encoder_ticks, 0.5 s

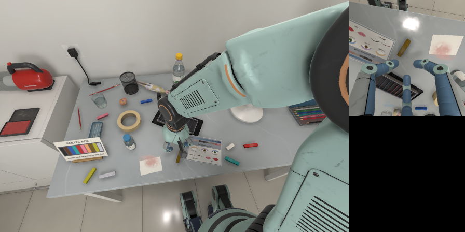R joints -26 6 130 -9 34 -32, 292 151 76, 0 0 -100, 42 91 0, 37, tips 0 -28 146, 22 12 146, -22 13 146. Torso joints 147. Base. Head -10 56. Camera 53 198 635, 55 -10 -83, -17 -98 0
1750,2111,3531,1946,2438,1683,37,0,-28,146,22,12,146,-22,13,146,147,0,0,2048,1934,2684

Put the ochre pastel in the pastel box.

1746,2105,3537,1951,2441,1720,41,0,-28,146,25,14,146,-25,15,146,147,0,0,2048,1933,2684
